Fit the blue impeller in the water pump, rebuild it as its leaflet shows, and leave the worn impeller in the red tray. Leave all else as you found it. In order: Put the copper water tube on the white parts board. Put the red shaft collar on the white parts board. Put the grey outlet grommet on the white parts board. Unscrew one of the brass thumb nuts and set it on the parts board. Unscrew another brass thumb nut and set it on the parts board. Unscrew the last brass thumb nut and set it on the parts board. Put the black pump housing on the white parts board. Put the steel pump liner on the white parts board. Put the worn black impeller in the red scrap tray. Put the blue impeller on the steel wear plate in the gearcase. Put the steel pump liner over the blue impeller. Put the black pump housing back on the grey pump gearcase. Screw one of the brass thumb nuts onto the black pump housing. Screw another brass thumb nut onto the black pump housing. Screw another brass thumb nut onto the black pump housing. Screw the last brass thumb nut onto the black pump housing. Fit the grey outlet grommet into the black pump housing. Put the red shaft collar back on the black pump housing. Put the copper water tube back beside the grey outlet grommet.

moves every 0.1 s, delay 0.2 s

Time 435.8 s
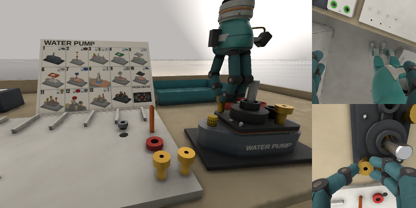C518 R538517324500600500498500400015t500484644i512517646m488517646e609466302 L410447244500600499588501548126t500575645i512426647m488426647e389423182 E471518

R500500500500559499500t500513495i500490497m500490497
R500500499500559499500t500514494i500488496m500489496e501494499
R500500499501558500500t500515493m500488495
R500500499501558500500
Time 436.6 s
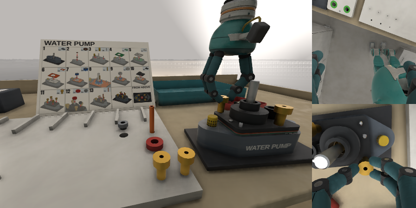C518 R538517324500600500401500512015t500484645i512516646m488516646e610464301 L410447244500600499588501548126t500575645i512426647m488426647e389423182 E471518

Rt500510496i500493497m500493497
Rt500508497i500494498m500495498
R500500501500498500500t500503499i500498499m500498499
R500500501500495500500t500499500i500501500m500501500
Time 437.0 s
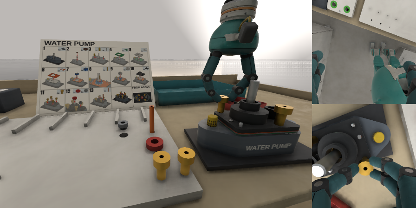C518 R538517324499600500402499517015t500484645i512516646m488516646e610464301 L410447244500600499588501548126t500575645i512426647m488426647e389423182 E471518

R500500501500483500500t500498500i500502500m500502500
R500500501500469500500t500498500i500502500m500503500
R499500501500456500500m500502500
R499500501500446500500
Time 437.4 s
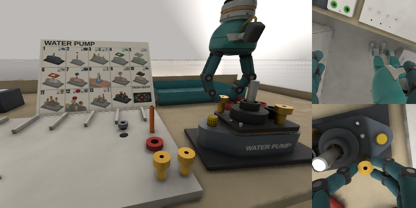C518 R538517324499600500400499499020t500482645i512519646m488518646e610464301 L410447244500600499588501548126t500575645i512426647m488426647e389423182 E471518

R499500500500442500500
R500500500500441500500
R500500501500442500500t500499500e500499500
R499500501500442500500
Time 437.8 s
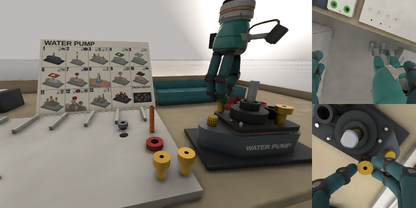C518 R538517324500600500432500426022t500481645i512520646m488519646e610465302 L410447244500600499588501548126t500575645i512426647m488426647e389423182 E471518

R498500500499442500500t500499500
R499500500499446500500
R500500500500467501500t500499500
R500500500500488500500
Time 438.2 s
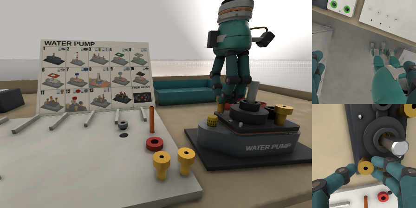C518 R537517324500600500514500401023t500480645i512520646m488519646e609466303 L410447244500600499588501548126t500575645i512426647m488426647e389423182 E471518

R500500500500498500500
hold
hold
R500500500500501500500t500504500i500496500m500497500
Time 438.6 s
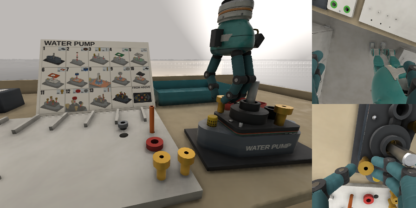C518 R537517324500600500533500406024t500479645i512520646m488520646e609466302 L410447244500600499588501548126t500575645i512426647m488426647e389423182 E471518

R500500500500502500500m500496500
R500500500500503500500t500504500i500499500
R500500500500506500500t500503499i500497499m500498499
R500500500500516500500t500509496i500493497m500493497
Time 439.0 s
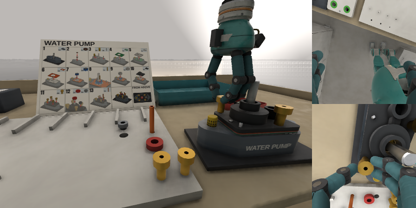C518 R537517324500600500531500405020t500482645i512518647m488518647e609466302 L410447244500600499588501548126t500575645i512426647m488426647e389423182 E471518

R500500500500529499500t500515493i500488495m500488495
R501500500500543499500
R501499500501553500500t500515494i500489496m500487496
R501499499501557500500t500514494
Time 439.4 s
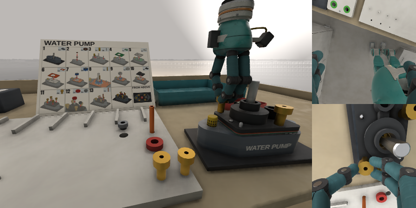C518 R538517324500600500489500401016t500484644i512516645m488517646e609466302 L410447244500600499588501548126t500575645i512426647m488426647e389423181 E471518

R501499499500558500500e502494498
R500499499500558500500
R500499499500559499500
R500500499500559499500
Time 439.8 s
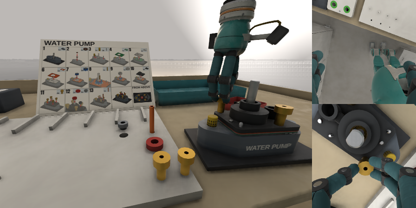C518 R538517324500600500416500445015t500484644i512516645m488516646e610465302 L410447244500600499588501548126t500575645i512426647m488426647e389423181 E471518

R500500499501554500500
R500499499501534500500
R500499500500512500500
hold
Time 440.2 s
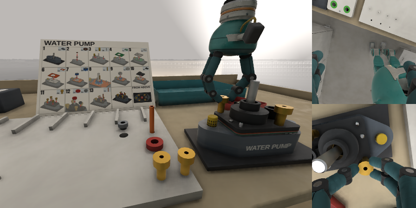C518 R538517324500600500401500512015t500484644i512516645m488516646e610464302 L410447244500600499588501548126t500575645i512426647m488426647e389423181 E471518

hold
R499499500500500500500
Rt500511496i500492498m500491497
R500500500500499500500t500504499i500497499m500497499
R500500500500496500500t500499500i500501500m500501500
R500500500500483500500t500498500i500502500m500502500
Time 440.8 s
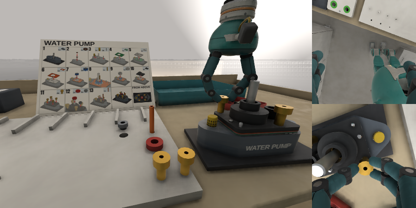C518 R538517324500600500401500516016t500483645i512516646m488517646e610464302 L410447244500600499588501548126t500575645i512426647m488426647e389423181 E471518

R500500501500469500500
R500500501499455500500
R500500501499446500500t500501499e499500501
R499500501500443500500
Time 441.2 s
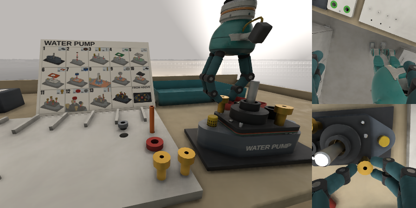C518 R538517324500600500402500483021t500481645i512519646m488518646e610465302 L410447244500600499588501548126t500575645i512426647m488426647e389423182 E471518

R499500501500442500500
R499500500500441500500
R499500500500441501500
R499500500500441501500i500499499
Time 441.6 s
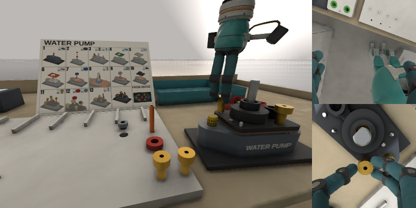C518 R538517324500600500460500408020t500481644i512519646m488519646e609466302 L410447244500600499588501548126t500575645i512426647m488426647e389423182 E471518

R500500500500445500500
R500500500500467500500e499498500
R499500500500488500500i500499500
hold
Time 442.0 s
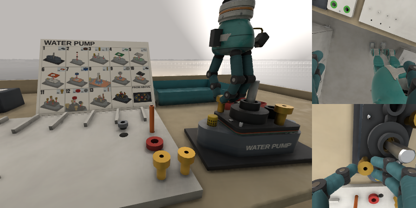C518 R538517324500600500529500404020t500481644i512519645m488519646e609467302 L410447244500600499588501548126t500575645i512426647m488426647e389423182 E471518

hold
R500500500500502500500t500501501i500502501m500497500
Rt500502501
R500500500500503500500t500498501m500501501
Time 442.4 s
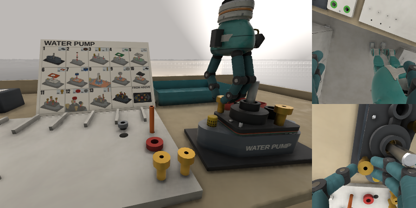C518 R537517324500600500532500405020t500481644i512519646m488518646e609466302 L410447244500600499588501548126t500575645i512426647m488426647e389423182 E471518

R500500500500506500500t500504499i500496499m500497499
R501500500500516499500t500507497i500493498m500494498
R501500500500529499500
R501500500500543500500t500507497i500494498m500494498
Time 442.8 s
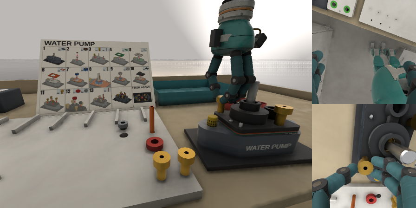C518 R537517324500600500520500402018t500483645i512518646m488517646e609466302 L410447244500600499588501548126t500575645i512426647m488426647e389423182 E471518

R501500500500553500500t500508497i500493498m500493498
R501500500500558500500t500510497i500492498m500492498
R501500500500558500500t500512496i500490497m500491497
R501500499501558499500t500513495i500489497m500490497
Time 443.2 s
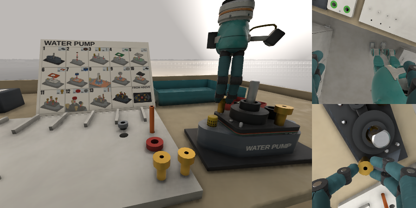C518 R538517324500600500458500409016t500483644i512518646m488516646e609466302 L410447244500600499588501548126t500575645i512426647m488426647e389423181 E471518

R501500499501559499500t500515494i500488496m500489496e501495499
R500500499500558500500
R500500499500555500500i500488496m500488496
R500500499500534500500
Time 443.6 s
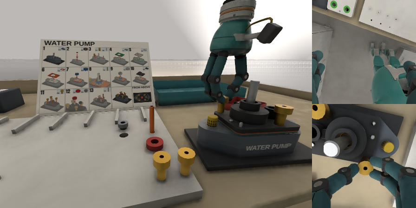C518 R538517324500600500401500487015t500484645i512517646m488515646e610464302 L410447244500600499588501548126t500575645i512426647m488426647e389423182 E471518

hold
hold
hold
R500500500500499500500t500508497i500494498m500494498
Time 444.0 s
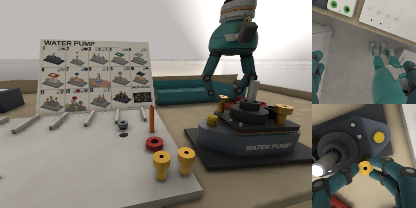C518 R538517324500600500401500517015t500484645i512517646m488515646e610464302 L410447244500600499588501548126t500575645i512426647m488426647e389423182 E471518

R500500500500496500500t500500499i500500501m500499500
R500500500500483500500t500499500i500502500m500502500
R500500501500469500500t500498500i500503500m500503500
R500500501500456500500
R499500501500446500500
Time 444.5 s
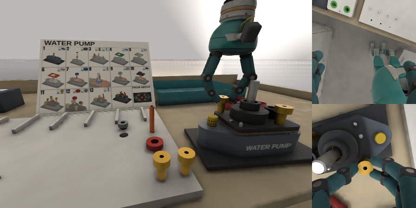C518 R538517324500600500400500505018t500482645i512518647m488516646e610464302 L410447244500600499588501548126t500575645i512426647m488426647e389423182 E471518

R499500500500442500500t500499500i500499500e498500501
R499500500499442500500
R499500501499442500500t500499500i500499500m500501500
R499501501500442501500
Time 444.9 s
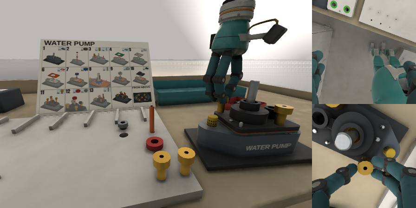C518 R538517324500600500432500426022t500480645i512520646m488519646e609465302 L410447244500600499588501548126t500575645i512426647m488426647e389423181 E471518

R499500500500442501500i500501500m500501500
R500500500500446500500
R500500500500467500500
R500500500500488500500t500499500
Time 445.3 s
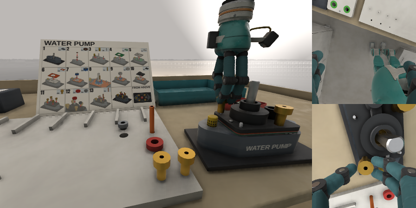C518 R537517324500600500504500400023t500480645i512520646m488519646e609466302 L410448244500600499588501548126t500575645i512426647m488426647e389423181 E471518

hold
Rm500501500
Rt500503500i500496500m500496500
R499499500500501500500t500504500
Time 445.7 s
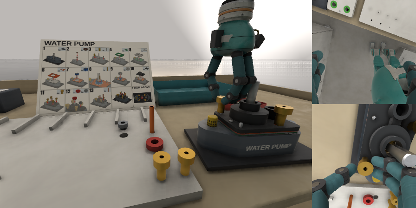C518 R538518324500600500533500406024t500479645i512520646m488520646e609467303 L410447244500600499588501548126t500575645i512426647m488426647e389423181 E471518

R499499500500502500500i500496500m500496500
R500500501500503500500t500502499i500498499m500498499
R500500501500506500500t500508496i500494497m500493497
R500500500500516500500t500514494i500489496m500488495
R500500500500529500500t500514494i500488496m500487495
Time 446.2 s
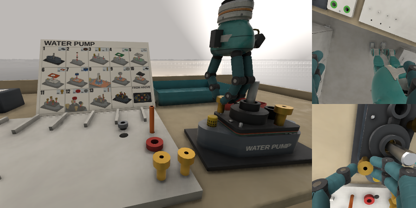C518 R537517324500600500530500404019t500482645i512517646m488518647e609467303 L410447244500600499588501548126t500575645i512426647m488426647e389423181 E471518

R501499500500543500500t500514494e500494499
R501499500501553500500m500487496
R501499500501557499500
R501499500500558500500m500488496
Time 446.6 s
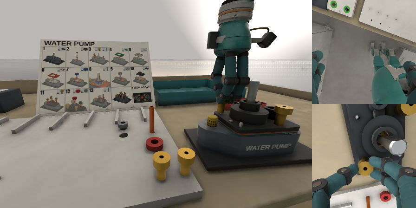C518 R538518324500600499489499401016t500483644i512516646m488517646e609466302 L410447244500600499588501548126t500575645i512426647m488426647e389423181 E471518

R500499500500559500500
R500499499500559499500
R500499499501559499500
R500500499501555500500
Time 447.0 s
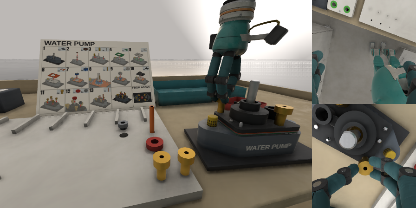C518 R538518324500600500411500455015t500483644i512515646m488516646e609465302 L410447244500600499588501548126t500575645i512426647m488426647e389423181 E471518

R500499500500533500500
R500499500500512500500
R500500500500502500500
hold
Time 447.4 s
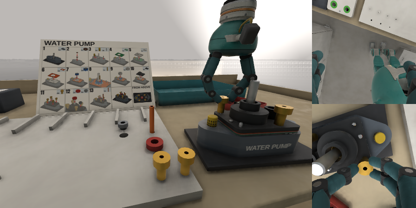C518 R538518324500600500401500515015t500483644i512515646m488516646e610465302 L410447244500600499588501548126t500575645i512426647m488426647e389423181 E471518

Rt500511496i500492497m500492497
R500499500500499500500t500504499i500497499m500497499
R500499500500496500500t500499500i500501500m500501500e499496500
R500500500500483500500t500498500i500502500m500502500
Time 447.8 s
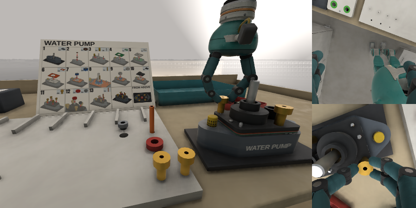C518 R538518324500600500401500517016t500483644i512515646m488516646e610465302 L410447244500600499588501548126t500575645i512426647m488426647e389423182 E471518

R500500501500468500500
R500500501500455500500
R500500501499447500500
R500500501499443500500t500501500
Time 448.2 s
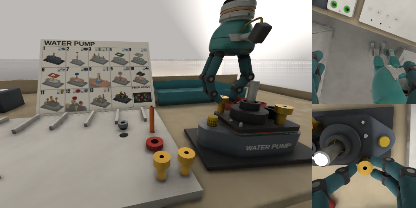C518 R538517324500600500402500482021t500480645i512519646m488518646e610464302 L410447244500600499588501548126t500575645i512426647m488426647e389423182 E471518

R499500501500442500500
R499500500500441500500
R499500500500442500500e498500501
R499500500500442501500
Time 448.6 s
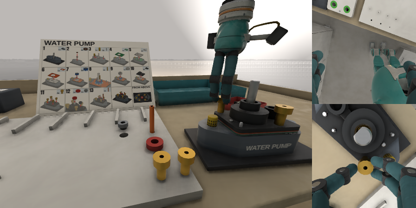C518 R538517324500600500450500413021t500481645i512519646m488518646e609466302 L410447244500600499588501548126t500575645i512426647m488426647e389423182 E471518

R499500500499446501500
R500501500499466500500
hold
hold
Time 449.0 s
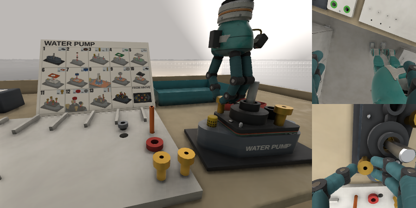C518 R537518324500600499529499404020t500481645i512519646m488518646e609467303 L410448244500600499588501548126t500575645i512426647m488426647e389423181 E471518

hold
R500499500501501500500t500499500i500500501
R500499500501502500500t500504499i500496499m500497499
R500500500500503500500t500507498i500495498m500495498
R500500500500505500500t500506498m500495499
